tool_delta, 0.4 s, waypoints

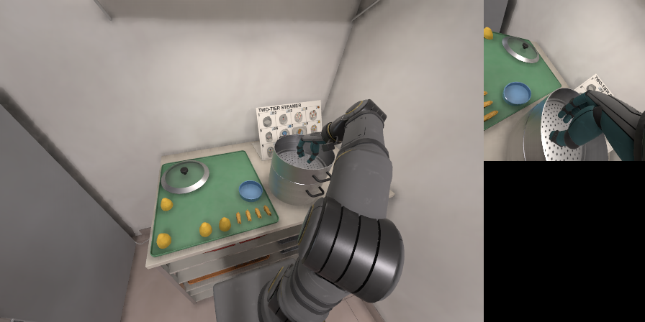R 220 353 435, 0 100 -1, -47 0 88, 24, tips 13 20 105, 18 57 105, 3 58 105. Base. Camera 618, 0 65 76, 100 0 0

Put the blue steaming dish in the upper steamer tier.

R501500500500500500501t500500500i500500500m501500500 B500595501
